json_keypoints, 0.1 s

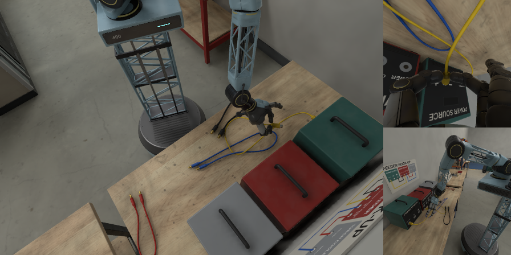R 587 522 983, 24 57 -79, -88 47 8, 12, tips 0 -20 159, 30 96 176, 0 15 161, -30 95 176. Base. Camera 1019 142 1952, -47 1 -88, 22 97 -11
{"arm": {"points": [558.1, 453.3, 1077.0, 600.9, 514.0, 981.4, 572.4, 529.3, 983.8], "thumb": [0.0, -20.4, 158.9], "index": [30.3, 96.1, 176.1], "middle": [0.0, 15.4, 160.5], "ring": [-30.3, 95.3, 176.1]}, "base": [0.0, 0.0, 0.000]}

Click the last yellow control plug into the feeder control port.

{"arm": {"points": [573.4, 426.5, 1079.6, 620.9, 478.6, 982.0, 605.4, 491.4, 983.4], "thumb": [0.0, -5.8, 149.7], "index": [30.3, 96.4, 175.7], "middle": [0.0, -7.2, 146.8], "ring": [-30.3, 95.3, 176.0]}}
